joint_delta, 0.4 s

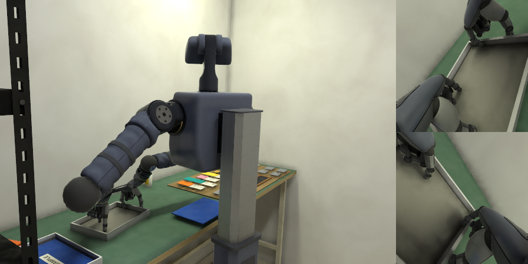R joints 51 9 -91 97 21 -77 58, 417 92 29, -3 -16 -99, 84 54 -11, 45, tips 14 6 125, 16 88 126, 6 44 66, -10 41 60, -21 41 54. L joints -22 57 -18 126 18 -46 35, 353 273 17, 1 0 -100, -97 26 -1, 53, tips 15 -1 124, 15 -93 126, 6 -44 74, -10 -40 66, -21 -39 60. Torso joints 826. Base. Camera -765 835 583, 71 -69 -15, -69 -72 3

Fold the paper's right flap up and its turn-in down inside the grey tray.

R527541508573511528479511t501493500i499508500m500500508r500500507l501498504 L488528527540517476517502t500501500i501495499m500500500r500500500l500500500 B500500500
